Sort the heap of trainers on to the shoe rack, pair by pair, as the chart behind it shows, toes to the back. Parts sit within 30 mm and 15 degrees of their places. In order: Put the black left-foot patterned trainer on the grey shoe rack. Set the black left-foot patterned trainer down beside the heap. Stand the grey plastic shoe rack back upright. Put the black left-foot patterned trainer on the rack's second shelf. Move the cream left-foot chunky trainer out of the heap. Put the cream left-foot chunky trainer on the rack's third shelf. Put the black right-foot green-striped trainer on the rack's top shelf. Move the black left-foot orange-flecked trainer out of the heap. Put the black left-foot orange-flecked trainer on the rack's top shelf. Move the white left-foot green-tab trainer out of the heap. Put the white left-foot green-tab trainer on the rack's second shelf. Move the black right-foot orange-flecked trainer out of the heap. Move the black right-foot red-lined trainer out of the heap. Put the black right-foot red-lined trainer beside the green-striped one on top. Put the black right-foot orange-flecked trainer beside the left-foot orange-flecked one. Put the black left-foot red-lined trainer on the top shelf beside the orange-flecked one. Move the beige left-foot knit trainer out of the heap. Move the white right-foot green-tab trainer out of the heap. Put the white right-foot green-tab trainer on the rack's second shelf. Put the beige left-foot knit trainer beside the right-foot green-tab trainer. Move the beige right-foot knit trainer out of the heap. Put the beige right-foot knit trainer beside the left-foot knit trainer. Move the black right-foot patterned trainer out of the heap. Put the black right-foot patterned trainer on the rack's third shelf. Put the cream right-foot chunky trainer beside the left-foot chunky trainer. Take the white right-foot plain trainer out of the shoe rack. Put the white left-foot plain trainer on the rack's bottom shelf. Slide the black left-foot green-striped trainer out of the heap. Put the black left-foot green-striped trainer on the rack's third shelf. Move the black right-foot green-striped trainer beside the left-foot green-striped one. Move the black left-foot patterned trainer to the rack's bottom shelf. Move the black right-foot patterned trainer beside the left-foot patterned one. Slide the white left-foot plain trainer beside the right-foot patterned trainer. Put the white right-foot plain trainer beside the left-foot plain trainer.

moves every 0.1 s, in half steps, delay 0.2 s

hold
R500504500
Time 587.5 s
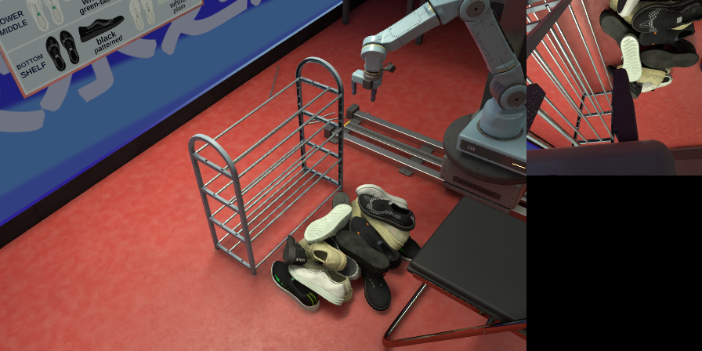C542 R576762630500600500574500433072e651678632

R500512500e500512500
R500518500e500520500
R500514500e503516500
hold
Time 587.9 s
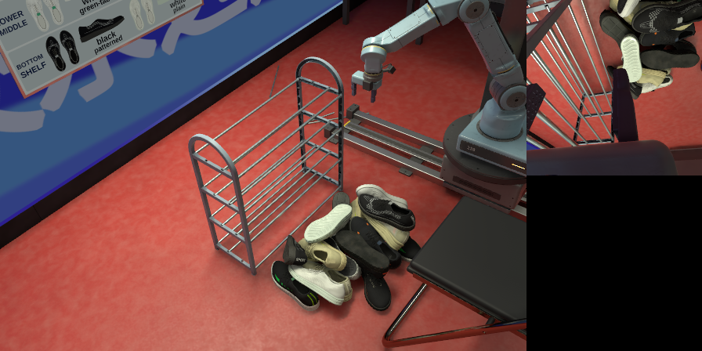C542 R576764630500600500574500433072e651680632

hold
hold
hold
R487484510
R470468524
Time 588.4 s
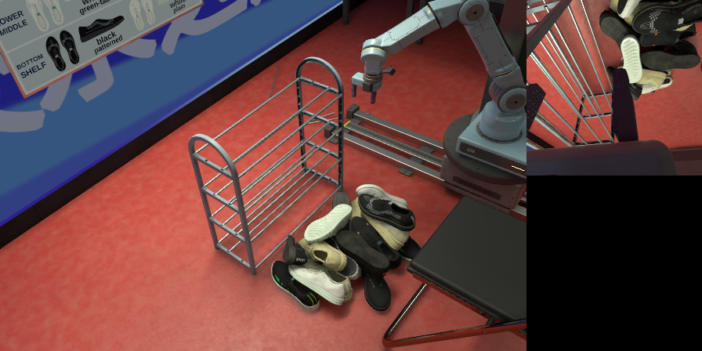C542 R576764630500600500574500433072e651681632

R451458541
R438456554
R445462550
R460470540
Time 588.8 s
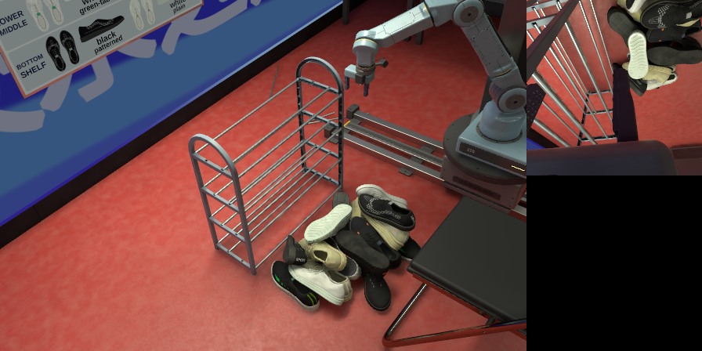C542 R566756638500600500574500433072e645685635

R479484521
hold
hold
R500500500
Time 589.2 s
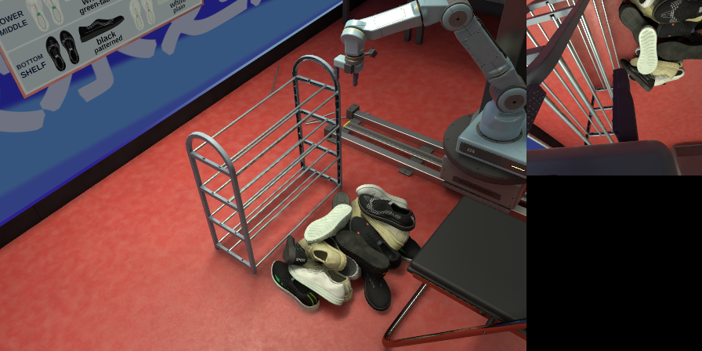C542 R561752643500600500574500433072e641687637

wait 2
B500499500
B500498500
B500496500
B500494500
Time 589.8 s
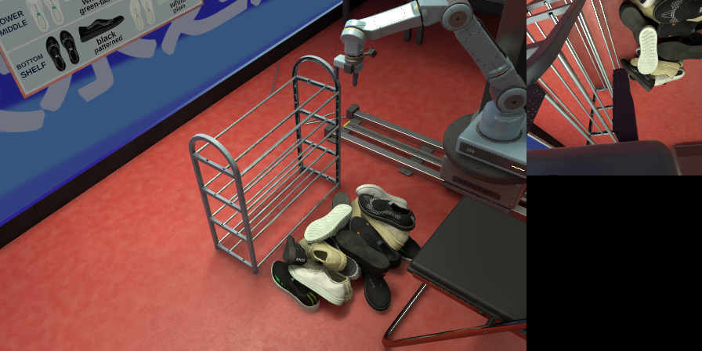C542 R561752644500600500574500433072e641687637

B500493500
B500492500
B500491500
B500490500
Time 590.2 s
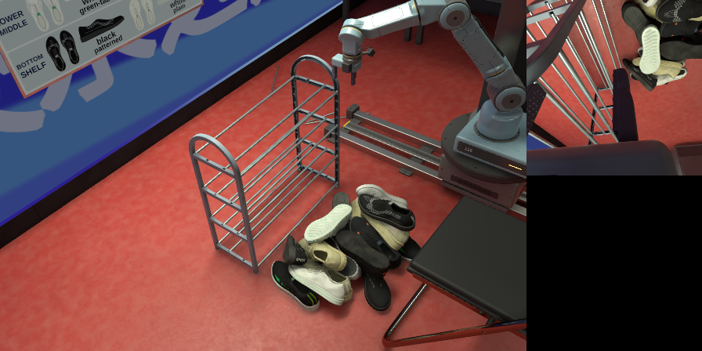C542 R559752645499600500574501433071e639687639

B500490500
B500490500
B500490500
B500490500
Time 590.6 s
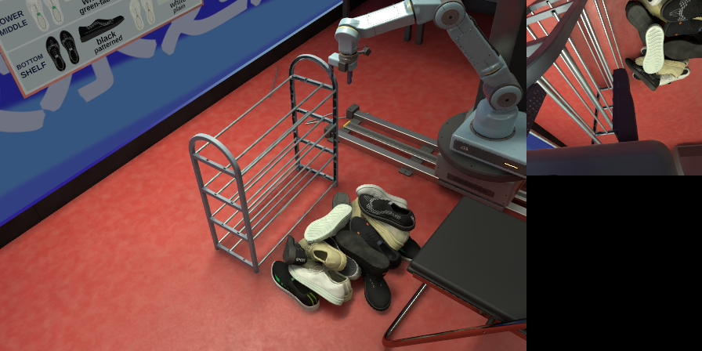C542 R556752648500600500574501433072e636687642

B500491500
B500492500
B500493500
B500494500
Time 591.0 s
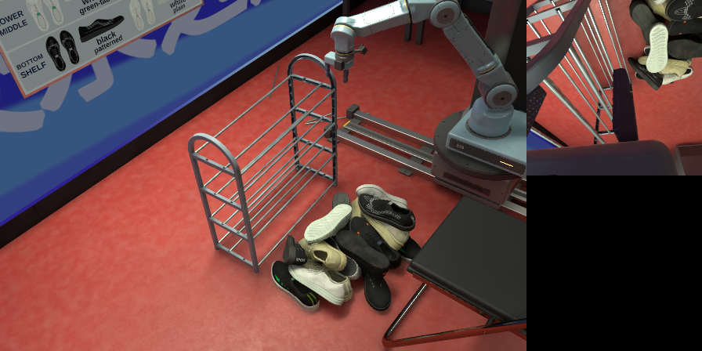C542 R553752651499600500574501433071e634687644

B500496500
hold
hold
B500499500
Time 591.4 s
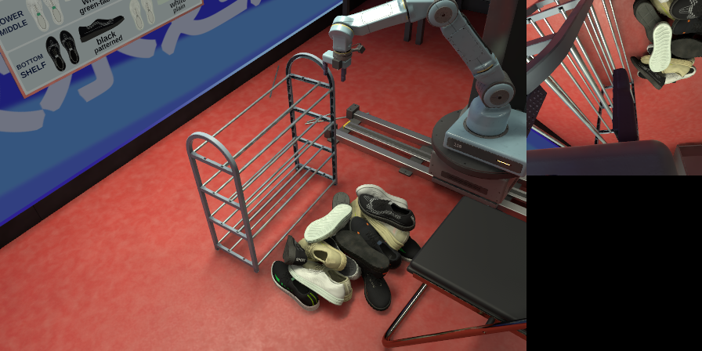C542 R551751652498600501574502433071e632687646

B500498500
B500497500
B500496500
B500495500
B500494500
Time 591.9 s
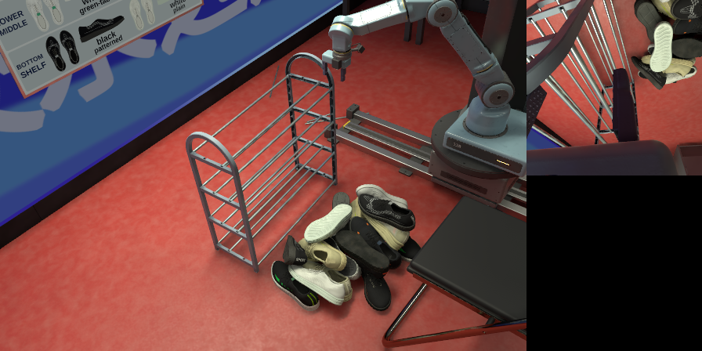C542 R551751653498600501574502433071e632687646

B500494500
B500493500
B500492500
B500491500
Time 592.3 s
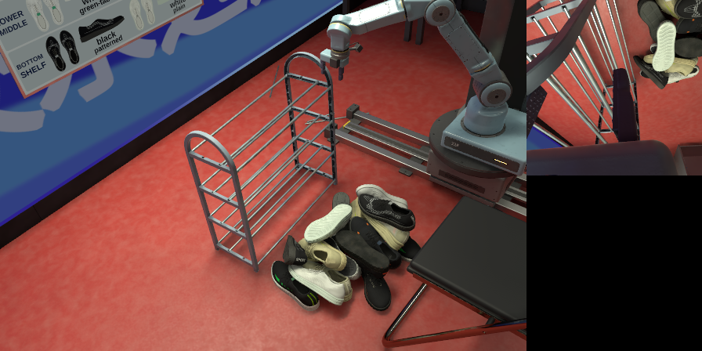C542 R549751654497600502574503433070e630687648

B500491500
B500490500
B500490500
B500489500
